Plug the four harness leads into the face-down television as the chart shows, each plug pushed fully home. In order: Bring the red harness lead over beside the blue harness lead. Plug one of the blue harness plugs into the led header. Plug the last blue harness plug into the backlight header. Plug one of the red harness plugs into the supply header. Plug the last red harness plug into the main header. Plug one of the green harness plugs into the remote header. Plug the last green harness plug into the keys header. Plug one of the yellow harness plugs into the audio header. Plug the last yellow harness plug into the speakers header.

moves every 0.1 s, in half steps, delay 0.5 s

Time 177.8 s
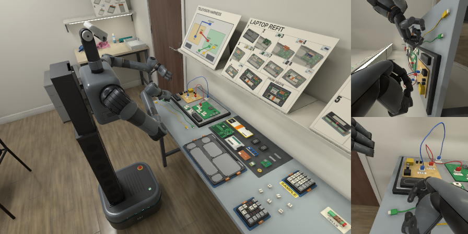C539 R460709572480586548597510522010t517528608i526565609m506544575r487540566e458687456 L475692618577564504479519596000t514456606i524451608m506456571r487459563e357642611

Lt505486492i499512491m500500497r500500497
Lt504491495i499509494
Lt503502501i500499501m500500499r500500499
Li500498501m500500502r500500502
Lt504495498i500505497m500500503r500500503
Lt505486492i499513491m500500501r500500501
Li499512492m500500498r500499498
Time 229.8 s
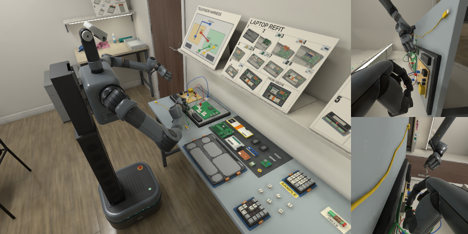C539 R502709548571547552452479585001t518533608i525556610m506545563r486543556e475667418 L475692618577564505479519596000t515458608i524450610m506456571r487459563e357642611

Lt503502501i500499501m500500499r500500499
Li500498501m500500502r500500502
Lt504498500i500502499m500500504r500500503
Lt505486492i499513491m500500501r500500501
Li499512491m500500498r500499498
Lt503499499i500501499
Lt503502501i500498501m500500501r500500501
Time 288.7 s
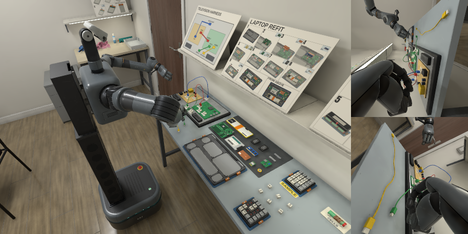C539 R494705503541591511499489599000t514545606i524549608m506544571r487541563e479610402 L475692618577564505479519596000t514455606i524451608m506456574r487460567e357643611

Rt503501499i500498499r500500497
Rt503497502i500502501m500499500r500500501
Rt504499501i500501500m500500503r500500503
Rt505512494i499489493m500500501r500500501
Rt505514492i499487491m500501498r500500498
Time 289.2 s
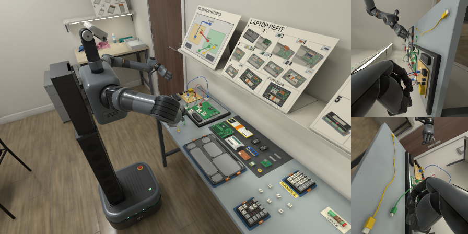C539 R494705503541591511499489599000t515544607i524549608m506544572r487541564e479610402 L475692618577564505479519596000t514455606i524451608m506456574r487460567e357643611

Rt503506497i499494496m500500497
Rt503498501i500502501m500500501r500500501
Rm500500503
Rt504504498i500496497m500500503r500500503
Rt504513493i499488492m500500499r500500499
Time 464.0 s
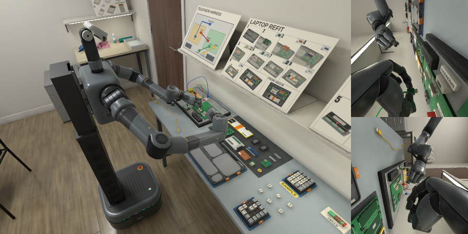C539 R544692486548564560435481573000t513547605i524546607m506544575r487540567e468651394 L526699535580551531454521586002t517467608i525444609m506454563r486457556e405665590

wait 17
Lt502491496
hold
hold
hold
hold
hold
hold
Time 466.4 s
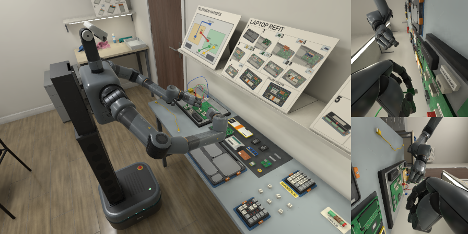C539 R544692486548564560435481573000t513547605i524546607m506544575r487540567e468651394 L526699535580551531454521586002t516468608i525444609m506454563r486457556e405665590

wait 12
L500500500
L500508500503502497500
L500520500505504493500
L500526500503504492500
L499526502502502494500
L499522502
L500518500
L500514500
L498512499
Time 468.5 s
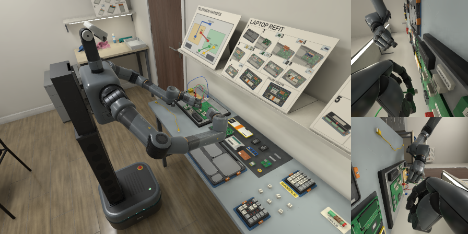C539 R544692486548564560435481573000t513547605i524546607m506544575r487540567e468651394 L527702535582548530456521587002t516468608i525445609m506454563r486457556e402671587

L499508502
L499508502t504490496
Lt504487494i499513491
Lt505485493i499515490
Lt505483492i499516488
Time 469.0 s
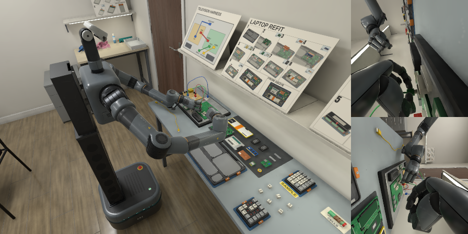C539 R544692486548564560435481573000t513547605i524546607m506544575r487540567e468651394 L527707535583546530457521588002t516468608i525445609m506454563r486457556e400676584

Lt506481490i499518486
Lt506479488i499520484
hold
hold
hold
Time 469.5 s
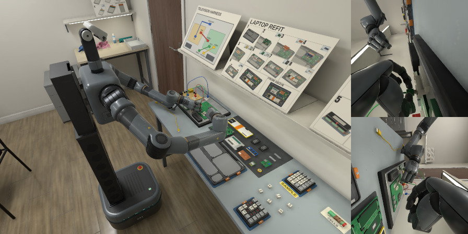C539 R544691486548564560435481573000t513547605i524546607m506544575r487540567e468651394 L526707535584546530457521588002t516468608i525445609m506454563r486457556e400676583

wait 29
Lt507478488i499520485
hold
hold
hold
hold
hold
hold
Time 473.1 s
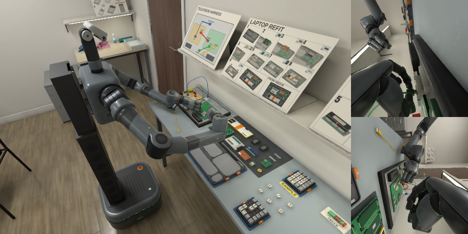C539 R544691486548564560435481573000t513547605i524546607m506544575r487540567e468651394 L526707535584546530457521588001t516467608i525444609m506454563r486457556e400676583

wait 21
Lt508478487
hold
hold
hold
hold
hold
hold
hold
hold
hold
hold
hold
hold
hold
hold
hold
hold
L500508500
L500510500
L500512500
L500512500
hold
hold
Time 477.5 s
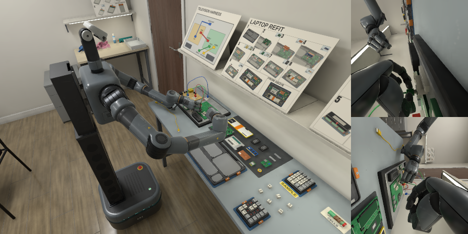C539 R544691486548564560435481573000t513547605i524546607m506544575r487540567e468651394 L526707535584546530457521588001t516467608i525444609m506454563r486457556e400676583

hold
hold
hold
hold
hold
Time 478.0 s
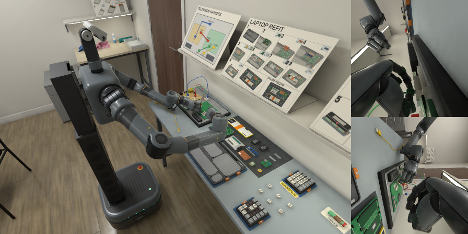C539 R544691486548564560435481573000t513547605i524546607m506544575r487540567e468651394 L526708535584546530457521588001t516467608i525444609m506454563r486457556e399677582

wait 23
L501508503
L501512503t509478486
L499516502
L499518502
hold
hold
L500514500
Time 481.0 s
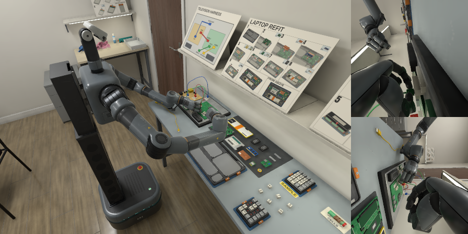C539 R544691486548564560435481573000t513547605i524546607m506544575r487540567e468651394 L526708535584546530457521588001t516467608i525444609m506454563r486457556e399678582

L500510500
L499508502
hold
hold
hold
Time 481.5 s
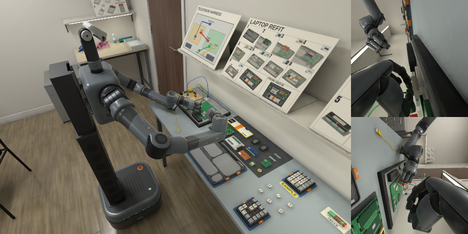C539 R543691486549564560435481573000t513547605i524546607m506544575r487540567e468651394 L526709535584546530457521588001t517467608i525444609m506454563r486457556e399678581

hold
hold
hold
hold
hold
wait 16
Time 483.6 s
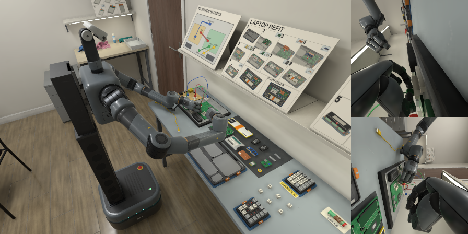C539 R544691486548564560435481573000t513547605i524546607m506544575r487540567e468651394 L526709535584546530457521588001t517467608i525444609m506454563r486457556e399678582

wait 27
Lt505487493i499512493
Lt501499499i500501499
Lt500501500i500499500
Lt500502500i500498500
Lt500503500i500498500
Lt500503500i500497500
Li500496501
Lt500501500i500496501
L501502498
L501498498i500496501
L500490500i500497501
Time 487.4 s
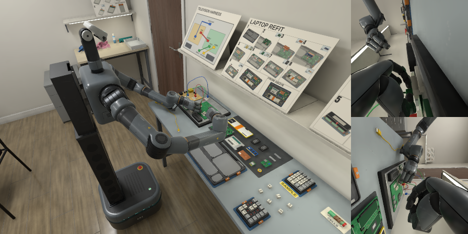C539 R544691486548564560435481573000t513547605i524546607m506544575r487540567e468651394 L526709535584546530457521588004t517469608i525443608m506454563r486457556e399678581

L502478501e512476521
L502474501499498502500t500499500i500501500m500501505r500502504e520466526
L505478504495492507500t501498500m500502507r500503506e527456526
L507486505493488513500m500500506r500502507e533454522
L509492505495486513500m500500506r500501506e531460513
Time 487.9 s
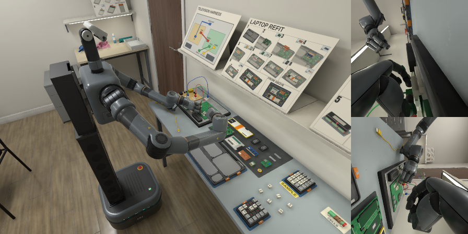C539 R544692486548564560435481573000t513547605i524546607m506544575r487540567e468651394 L526709535583546530457521588008t517471607i525439609m506454563r486457556e399678582

L505498504497488509500t500499500m500500505r500500504
L501498503498494506500r500500503
hold
L500500500m500500501
hold
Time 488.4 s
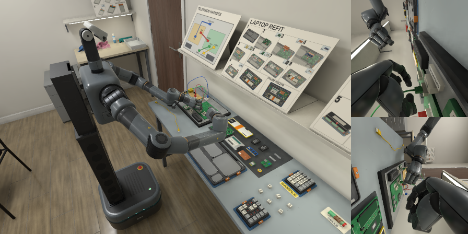C539 R544691486548564560435481573000t513547605i524546607m506544575r487540567e468651394 L528704535579551533451521585006t517469607i525439609m506456569r487459562e405668588

hold
hold
hold
hold
hold
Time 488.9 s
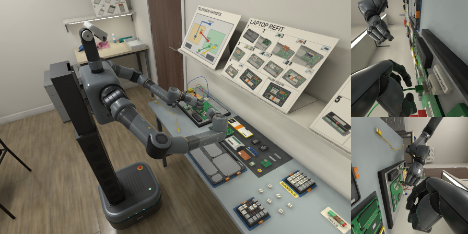C539 R544692486548564560435481573000t513547605i524546607m506544575r487540567e468651394 L528704536575555536446520582005t517469608i525439609m506456575r487460567e408665589

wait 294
Rt503495502i500504502
Rt503492502i501508502
Rt501486502i501514502
Rt502482504i501518503
Ri501513501
Rt503493500
hold
hold
hold
hold
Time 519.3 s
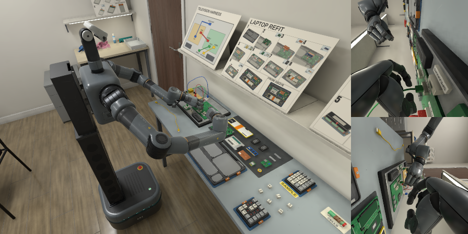C539 R544692486548564560435481573004t515532608i525561609m506544575r487540567e468651394 L528704536575555536446520582005t517469608i525439609m506456575r487460567e408665589

R497500501499500502500 L496492499
R488500509501504504500 L484472492500502500500
R475498517502510507500 L467450484500506500500
R455496531505516515500 L446434479499510504500
R441496543510522519500 L428434475499514504500
R436498550512524519500 L414446478499518502500e463446551
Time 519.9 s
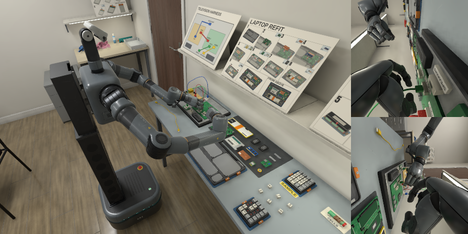C539 R544692486548564560435481573009t518528607i526565609m506544575r487540567e468651394 L528704536575556536446520582005t517469608i525439609m506456575r487460567e408665589

R435500553514524520500 L404464490499516502500
R435500553519524519500 L406484516503512499500
R435500553519524519500 L415502544504508495500
R435500553518522521500 L433510572503504492500
R432500555518522521500 L449514590503500491500
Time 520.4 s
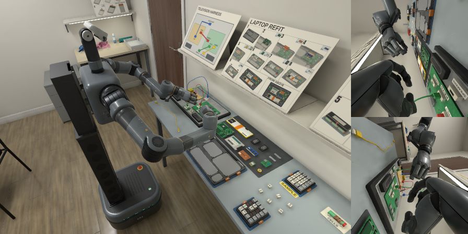C539 R531691496548567556451468581010t518528607i526565609m506544575r487540567e462651389 L512688530578557527455520587005t517469608i525439609m506456575r487460567e402652601

R435502553517520525500 L463518599505498491500
R435502553514518526500 L470518604505500493500
R437502554512518527500 L474516605503502497500
R437502554508516530500 L476514606503502499500
R439502553506514532500 L477512608501504503500
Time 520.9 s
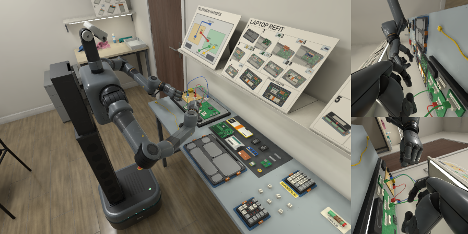C539 R515691509548568556476449582010t518528607i526565609m506544575r487540567e456658388 L492686541582553523462519590005t517469608i525439609m506456575r487460567e382649609

R442504552501514532500 L479508609500508506500
R445504549499512534500e541498535 L481504608497510508500
R447504547497510533500e541500540 L483504609496512511500
R450506546494510534500e537506547 L485502609495514513500
R453506545493510533500e533512552 L486498607495514513500
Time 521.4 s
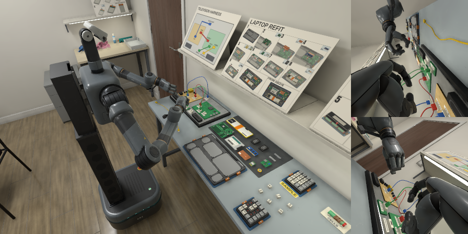C539 R497692524538574556506437578010t518528607i526565609m506544575r487540567e455666392 L484690569584549523464518591005t517469608i525439609m506456575r487460567e355654607

R455506544491510533500e529516557 L485500603495512513500
R455508544489510532500e527518562 L486502595496510511500
R455508544489510532500e521518567 L489500568499508508500
R457508544487512531500 L492500540
R459508545487512531500 L496502518499500502500
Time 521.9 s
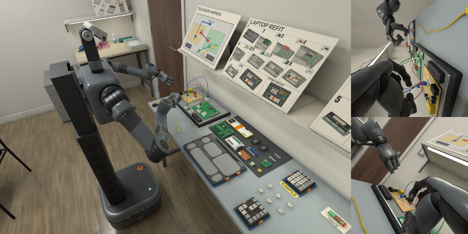C539 R481693537518584551534446577010t518528607i526565609m506544575r487540567e464668403 L479691599581558512473518595005t517469608i525439609m506456575r487460567e350649608

R459512545487512531500
R460514547489514530500
R461514550489516530500
R462520548492518529500e486522569
R463526544495520528500
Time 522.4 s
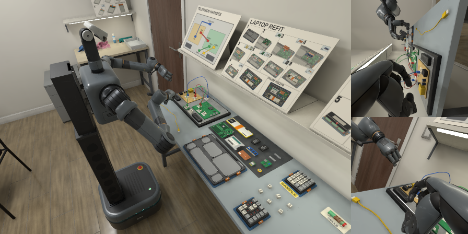C539 R468696549496592540556469577010t518528607i526565609m506544575r487540567e470673420 L475692618577563505479519596005t517469608i525439609m506456575r487460567e356645610

R465536539497520527500 L500498500
R470540530498520525500
R479532518498516518500
R488520509500510511500
R495510502
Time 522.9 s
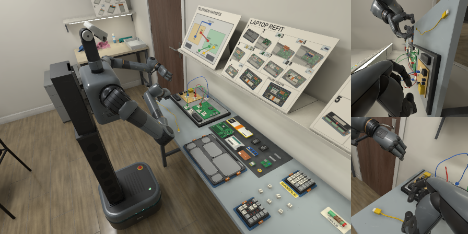C539 R456701562474591533572496569010t518528607i526565609m506544575r487540567e469680440 L475692618577564505478519596005t517469608i525439609m506456575r487460567e357645610

hold
hold
R490506509
R480516521
R471526528
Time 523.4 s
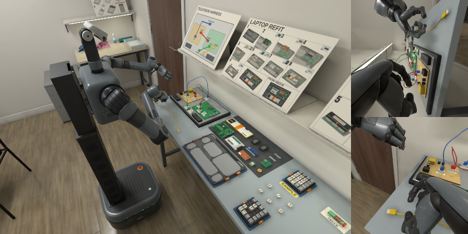C539 R450709568463586536581510558010t518528607i526565609m506544575r487540567e460686448 L475692618577564505478519596005t517469608i525439609m506456575r487460567e357645610

R469532529
R479532518
R494528506e497500503
R500522500
R501514498
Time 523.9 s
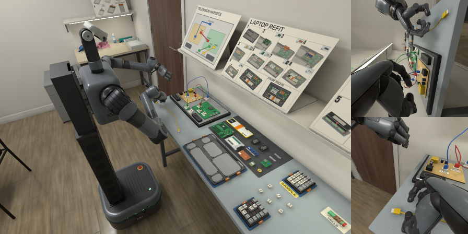C539 R447712571463586536581510558010t518528607i526565609m506544575r487540567e459687451 L475692618577564505478519596005t517469608i525439609m506456575r487460567e357645610

R501510498
R500508500
hold
hold
R500504500t500503500i500498500
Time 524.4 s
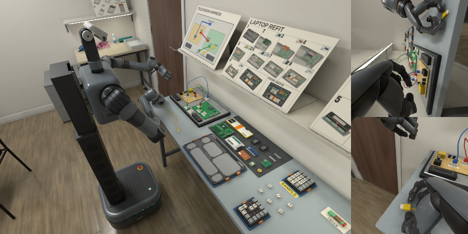C539 R443719575463586536581510558010t518528607i526565609m506544575r487540567e456688454 L475692618577564505478519596005t517469608i525439609m506456575r487460567e357645610

R497500501t500505500i500495500
hold
Ri500495500
R500496500i500495500
R500490500500498500500t500501500i500495500
R500478500500494494500t500502498i499496498
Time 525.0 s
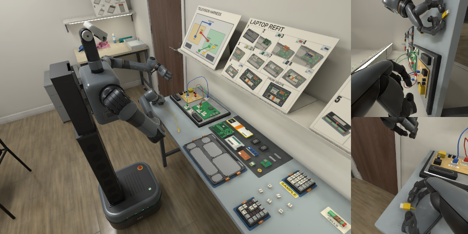C539 R443720575464586536581509558008t518529607i525564609m506544575r487540567e456688454 L475692618577564505478519596005t517469608i525439609m506456575r487460567e357645610

R500466500499490485500t501511494i499490493m500500497r500500497
R499456502498486476500t503519490i499483488
R499452502497484471500t504521489i499482487m500500497r500500497
R499456502497480471500t504522488i498480486m500500497r500500497
R499462504499478472500m500500497r500500497e533472514
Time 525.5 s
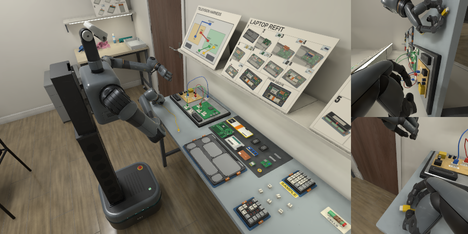C539 R443718575464586536580509559002t517532608i525557609m506544575r487540567e456688454 L475692618577564505478519596005t517469608i525439609m506456575r487460567e357645610

R499466504501476473500m500500497r500500497
R501470504500476475500m500500497r500500497
R502470505502474475500
R502470505503472478500m500500497r500501497
R503472503505472479500
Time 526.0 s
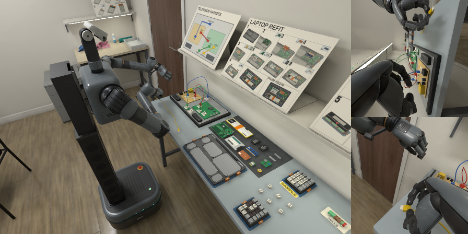C539 R443707575481593530570492571000t517534607i525557609m506544570r487541562e462684458 L475692618577564505478519596005t517469608i525439609m506456575r487460567e357645610

R504472501506474477500
R504472501507476475500m500501498r500501499
R504472499507476475500e528470493
R520476484507478475500e533468471
R542482464506480477500e534468444
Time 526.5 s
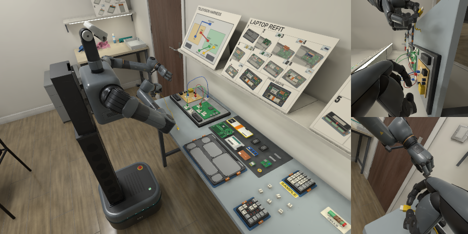C539 R444698576497595530544474586000t517534608i525557609m506544565r487541557e471675459 L475692618577564505478519596005t517469608i525439609m506456575r487460567e357645610

R562492445506486483500e530470419
R574498435505490487500
R575502431502492488500
R575502431500494487500
R575502431500496487500
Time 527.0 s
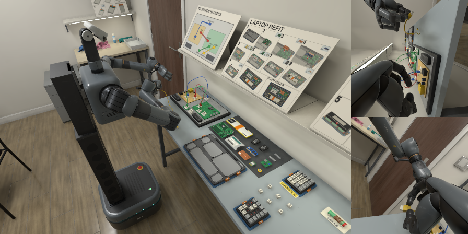C539 R450691573513592537516461591001t517534608i525557609m506545563r486542557e480667452 L475692618577564505478519596005t517469608i525439609m506456575r487460567e356645610

R575504431501496485500e498458415
R573504430500496481500e494454421
R573502430498496480500e486458425
R571502430499496478500e479464433
R571504430498498476500
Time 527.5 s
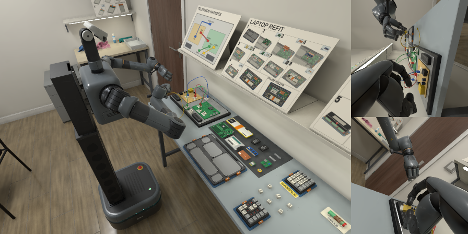C539 R469691556521589540505458590001t517534608i525557609m506545563r486542557e483660431 L475692618577564505478519596005t517469608i525439609m506456575r487460567e357645610

R573504430498498476500
R573502430496496475500
R573504430496496475500
R574504433497496473500
R579504449497494471500
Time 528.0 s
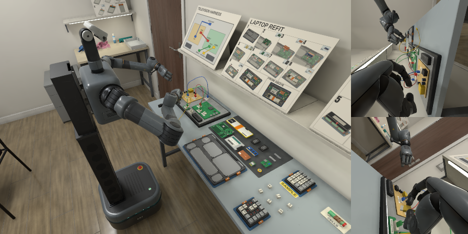C539 R490692537536584541494458590000t516534608i525557609m506545563r486542557e480648409 L475692618577564505478519596005t517469608i525439609m506456575r487460567e357645610

R586506473498492470500
R583508512496490469500
R572512542497488467500
R552520546498486470500
R532528530497486471500
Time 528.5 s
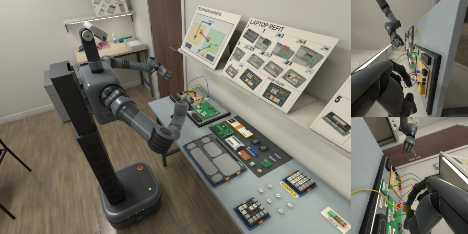C539 R511692519554574541480464591000t516534607i525557609m506545563r486542557e471644394 L475692618577564505478519596005t517469608i525439609m506456575r487460567e357645610

R516526514499488478500
R507520505500492487500
hold
hold
hold
